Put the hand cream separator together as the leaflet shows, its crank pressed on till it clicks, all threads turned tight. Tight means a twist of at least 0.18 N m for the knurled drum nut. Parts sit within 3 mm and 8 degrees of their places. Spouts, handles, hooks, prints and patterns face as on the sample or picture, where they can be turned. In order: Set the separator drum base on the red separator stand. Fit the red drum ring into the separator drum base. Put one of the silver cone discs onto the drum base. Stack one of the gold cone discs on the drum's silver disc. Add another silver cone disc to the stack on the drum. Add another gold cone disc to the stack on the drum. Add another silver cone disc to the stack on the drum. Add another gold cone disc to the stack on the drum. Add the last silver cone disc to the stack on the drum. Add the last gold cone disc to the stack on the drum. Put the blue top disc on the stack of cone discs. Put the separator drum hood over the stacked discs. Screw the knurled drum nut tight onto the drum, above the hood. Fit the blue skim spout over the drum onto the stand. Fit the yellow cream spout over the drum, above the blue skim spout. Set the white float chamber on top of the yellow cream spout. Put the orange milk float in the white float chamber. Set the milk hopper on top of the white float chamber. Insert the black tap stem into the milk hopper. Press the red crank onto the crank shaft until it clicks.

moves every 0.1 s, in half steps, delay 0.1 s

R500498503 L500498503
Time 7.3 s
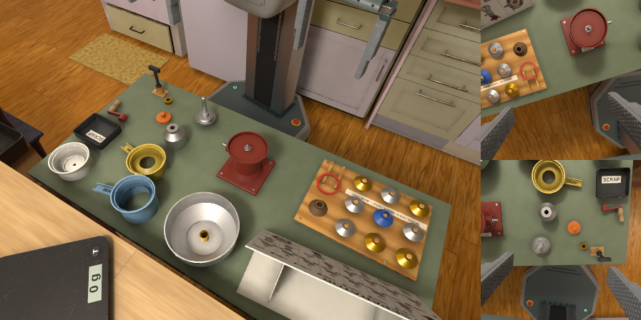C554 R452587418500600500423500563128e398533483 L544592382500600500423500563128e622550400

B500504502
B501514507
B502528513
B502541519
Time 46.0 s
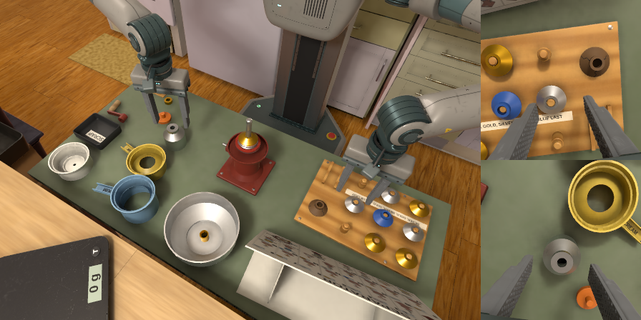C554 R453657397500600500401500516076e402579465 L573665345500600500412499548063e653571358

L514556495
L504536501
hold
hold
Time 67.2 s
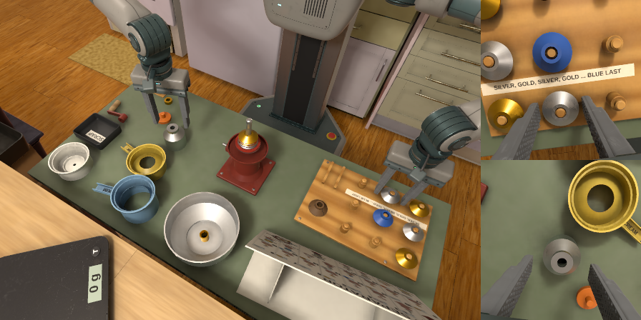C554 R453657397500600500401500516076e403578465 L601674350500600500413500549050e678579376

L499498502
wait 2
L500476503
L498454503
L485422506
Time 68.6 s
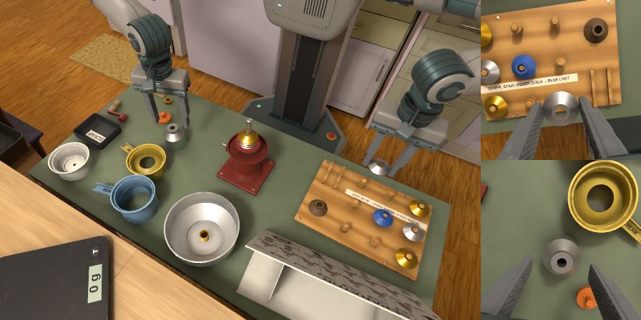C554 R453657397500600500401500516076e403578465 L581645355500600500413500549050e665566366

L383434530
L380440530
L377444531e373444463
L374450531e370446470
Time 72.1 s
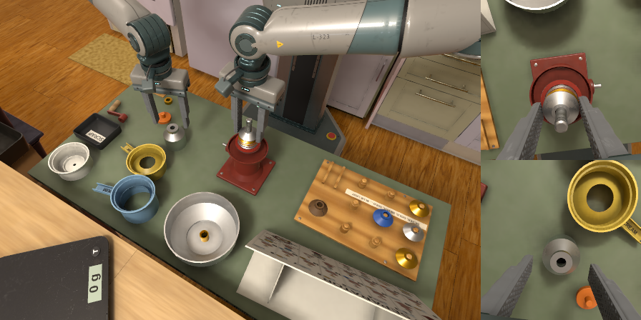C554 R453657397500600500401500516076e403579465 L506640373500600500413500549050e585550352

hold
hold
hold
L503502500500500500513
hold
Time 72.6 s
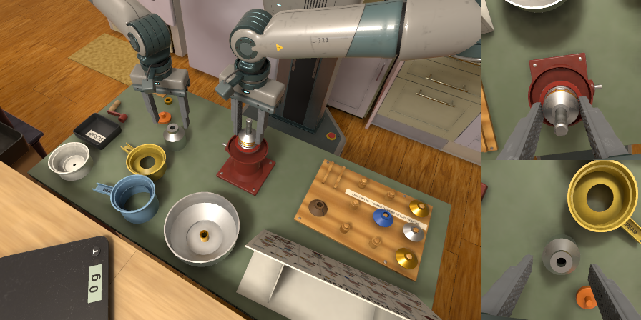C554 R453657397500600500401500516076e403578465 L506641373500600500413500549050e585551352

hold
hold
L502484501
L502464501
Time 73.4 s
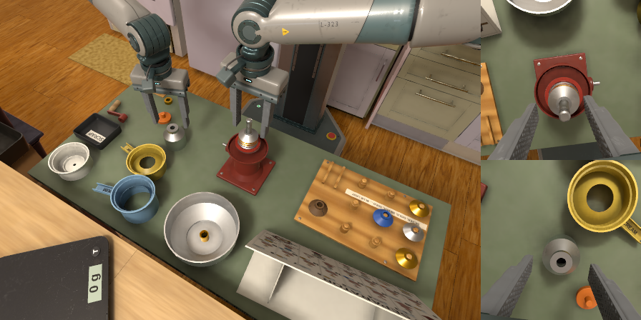C554 R453657397500600500401500516076e403578465 L507631372500600500413500549063e587547353

L590442440e600482500
L607478430e611506495
L612512427e613528492
L612534427e610540493
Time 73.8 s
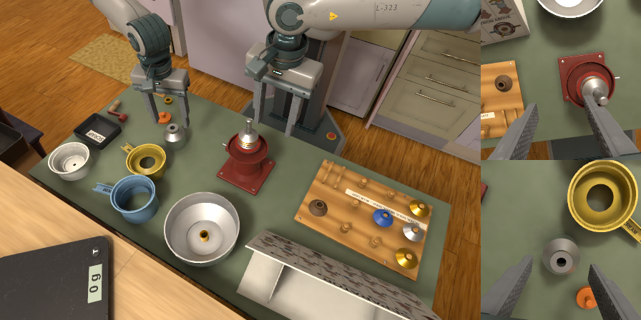C554 R453657397500600500401500516076e402578465 L521622362500600500413499549063e603542353

L610548427e604548495
L608556429e598550499
L607562430e593554502
L606564432e588552506
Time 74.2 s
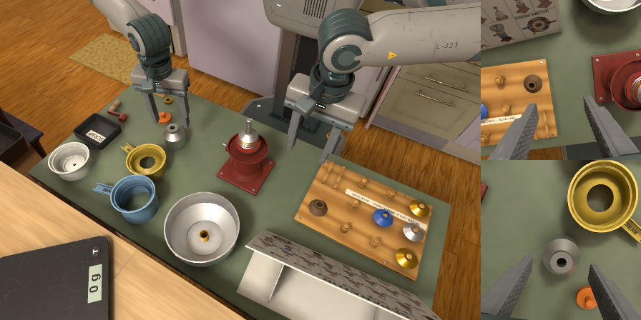C554 R453657397500600500401500516076e402579465 L539630350500600501413499549063e622549352

L603568432
L603568432
L600570433
L600570433
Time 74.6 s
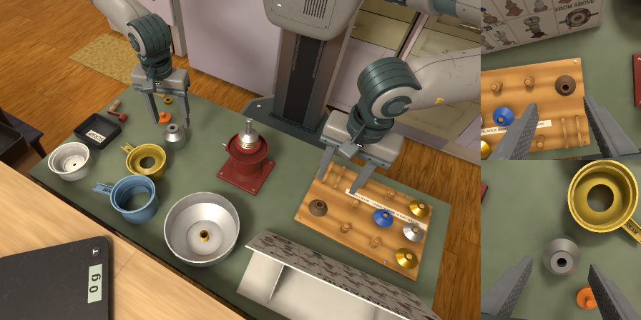C554 R453657397500600500401500516076e402578465 L556641338500600501413499549063e637558354

L600570433e561544518
L602568434e557538520
L602566434
L603564432
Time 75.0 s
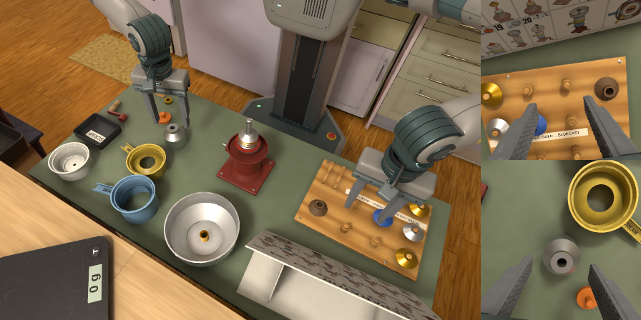C554 R453657397500600500401500516076e402579465 L573653327500600501413499549063e649566357

L604560431
L607554427
L599548434e528526513
L582548447e517522508
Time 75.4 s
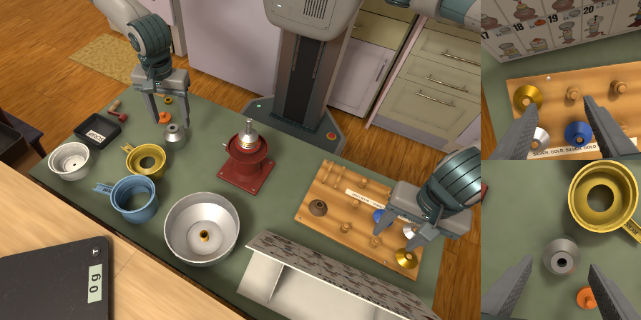C554 R453657397500600500401500516076e403579465 L590664315499600501413499549063e657573361

L555548466e504518501
L529550482e494516495
L510540493e490516493
hold
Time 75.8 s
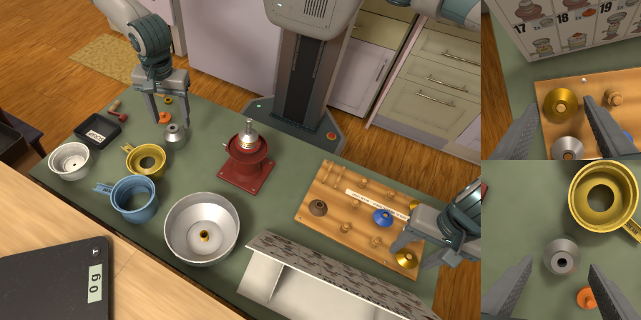C554 R453657397500600500401500516076e403578465 L599672309500600501413499549063e660576362

hold
hold
L499498504
hold
L499498502500500500481
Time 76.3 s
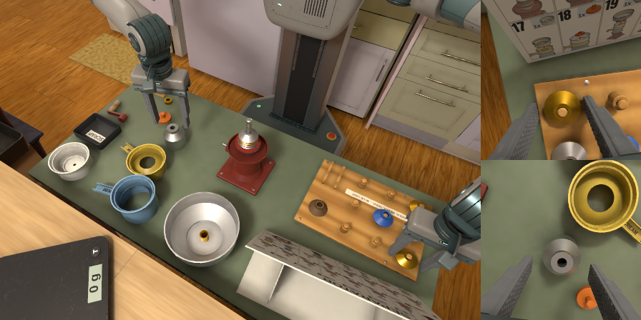C554 R453657397500600500401500516076e403578465 L599674309500600500413500549063e660577362

hold
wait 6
L498496503
hold
hold
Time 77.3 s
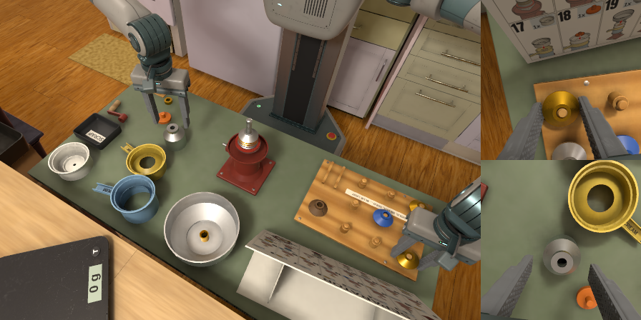C554 R453657397500600500401500516076e403578465 L599674309500600500413500549050e659577362

L498496503
hold
hold
L500476503
L496452505
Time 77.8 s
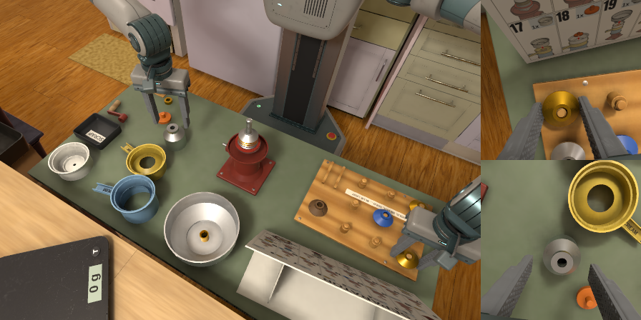C554 R453657397500600500401500516076e403578465 L599674309500600500413500549050e659577362

L486420512
L470402523
L448394536e490460497
L430398550e474452491
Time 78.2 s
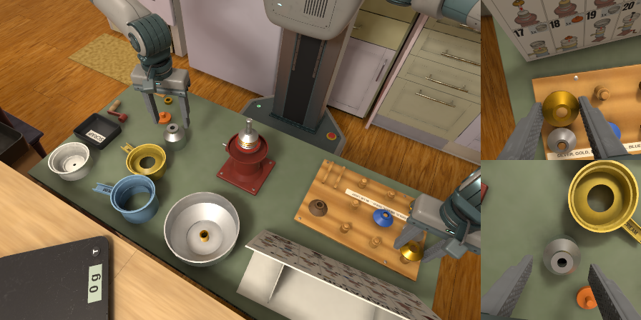C554 R453657397500600500401500516076e403578465 L596662311500600500413500549050e661574363

L416406559
L409414565
L404422568
L402430571
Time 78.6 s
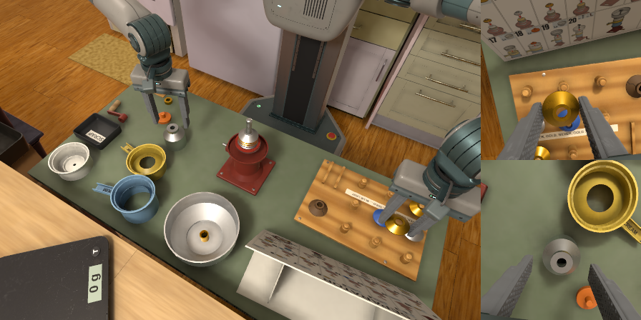C554 R453657397500600500401500516076e403579465 L583647320500600500413500549050e657567362

L398434573e436458475
L396440575e426452475
L394442575
L391448576
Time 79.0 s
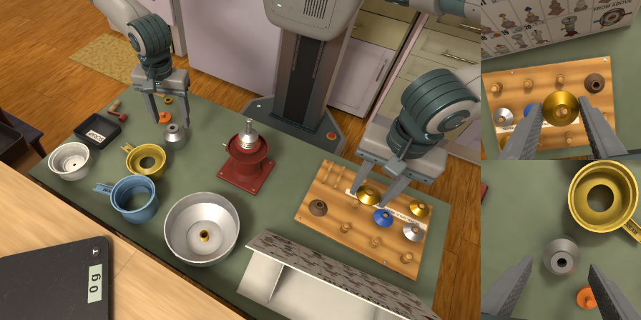C554 R453657397500600500401500516076e403578465 L566636331500600500413500549050e648560358

L391452579
L390456577
L390460577e398458483
L390462577
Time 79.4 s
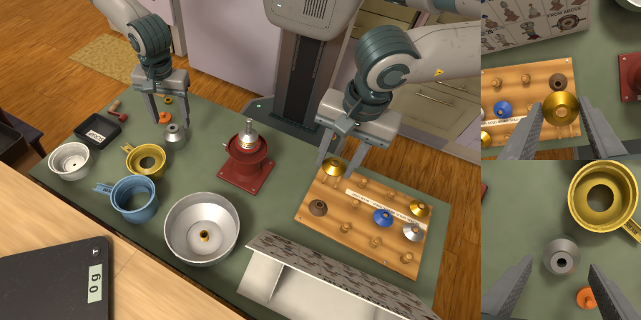C554 R453657397500600500401500516076e403579465 L550629342500600500413500549050e634553354

L389468579
L387472581
L387480581e378470499
L387486581
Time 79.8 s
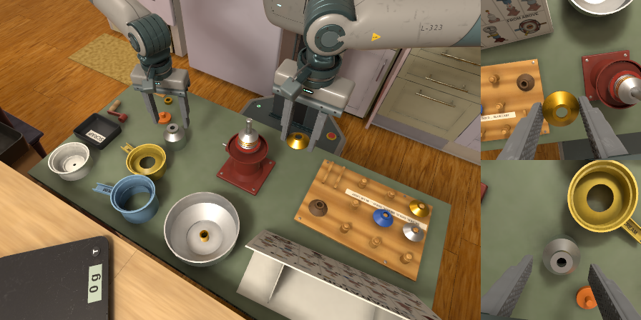C554 R453657397500600500401500516076e403578465 L529624357500600500413500549050e616546353

L393494577
L402500571
L420508557
L440510543
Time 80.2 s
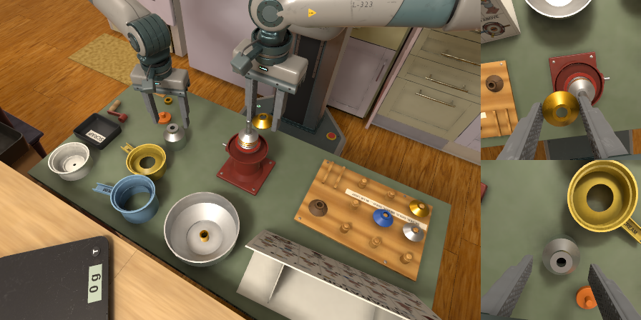C554 R453657397500600500401500516076e403578465 L512623369501600500413500549050e596542354

L465508526e458500506
hold
hold
hold
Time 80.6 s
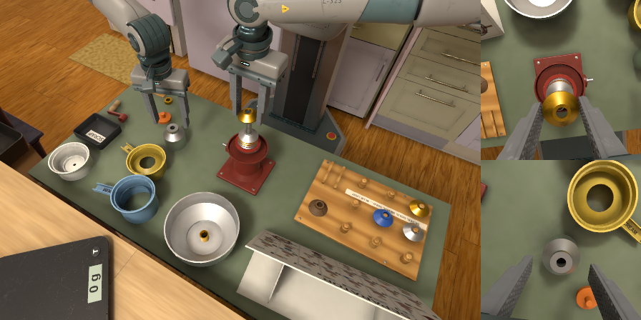C554 R453657397500600500401500516076e403579465 L505624373500600500413500549050e587542355

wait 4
L504500501
hold
hold
hold
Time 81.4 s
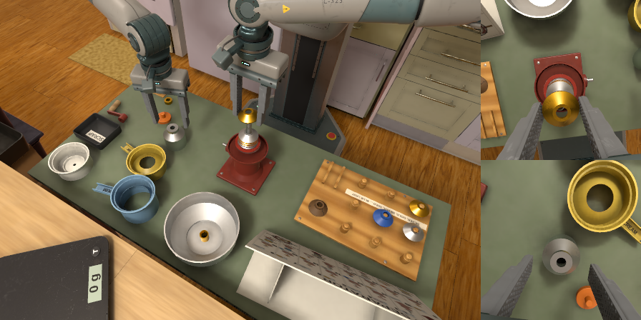C554 R453657397500600500401500516076e402579465 L506624373500600500413500549050e587542355

hold
L504514501
L504530501
L506540499
L504540501
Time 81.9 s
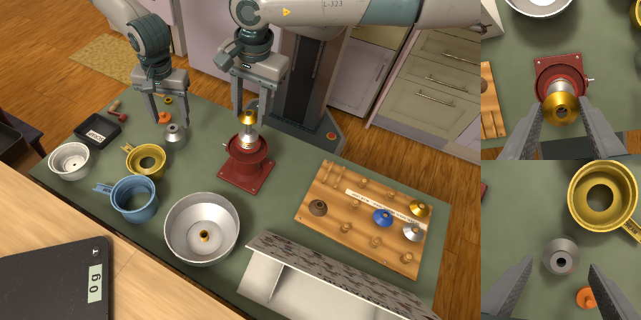C554 R453657397500600500401500516076e403579465 L506626373500600500413500549050e587543354

L503544502
L503550502
L502552501
L502546501
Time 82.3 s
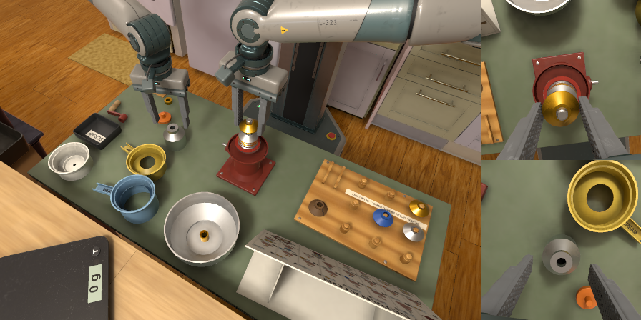C554 R453657397500600500401500516076e403579465 L506634373500600500413500549050e587547353

L502530501
hold
hold
hold
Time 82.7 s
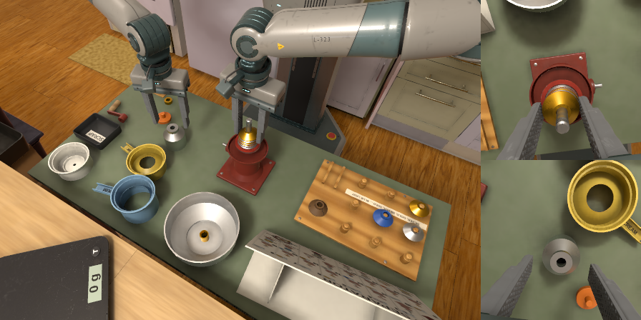C554 R453657397500600500401500516076e403578465 L506640373500600500413500549050e586551352

L502500501500500500513
hold
hold
hold
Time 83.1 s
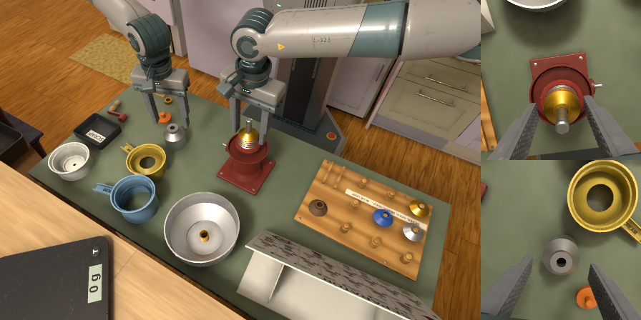C554 R453657397500600500401500516076e403579465 L506640373500600500413500549063e586551352

L502494501
L502476501e499486504
L503452500e504474508
L512420494e519458512
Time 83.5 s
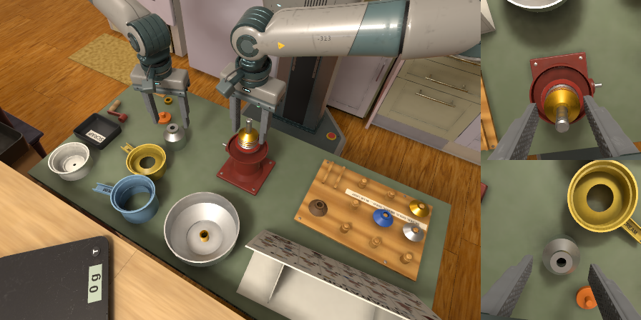C554 R453657397500600500401500516076e403579465 L506639373500600500413500549063e586550352

L527402490e539452512
L556404475
L586424462
L610462450
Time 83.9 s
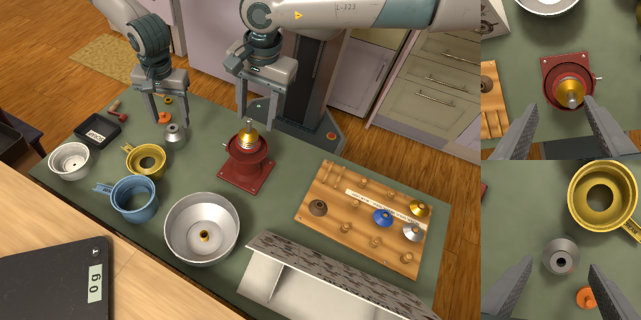C554 R453657397500600500401500516076e403578465 L511624370500600500413500549063e592542354

L622496447e624518495
L624526445e621532495
L622542447e617538500
L618554446
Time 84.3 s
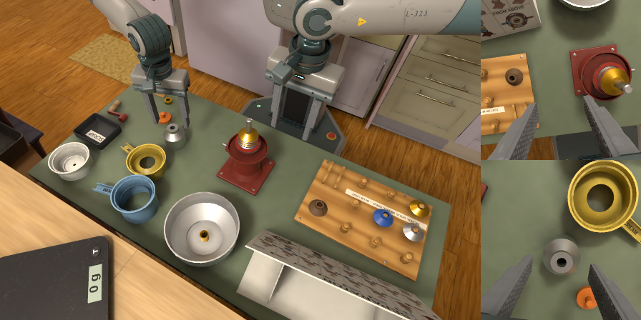C554 R453657397500600500401500516076e403579465 L531623361499600500413499549063e612544353

L617560447
L614564448
L613568449
L612570451e597554520
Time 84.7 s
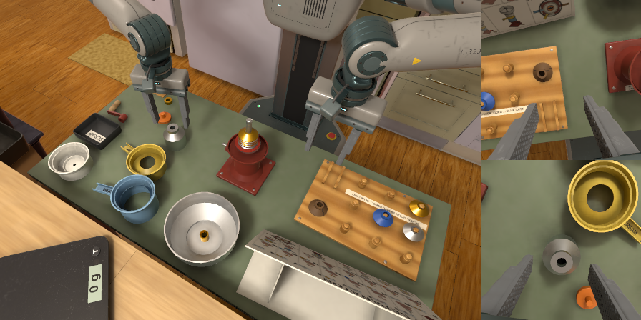C554 R453657397500600500401500516076e402579465 L550634352499600501413499549063e632552354

L612570451
L610570453
L610570453
L610570450
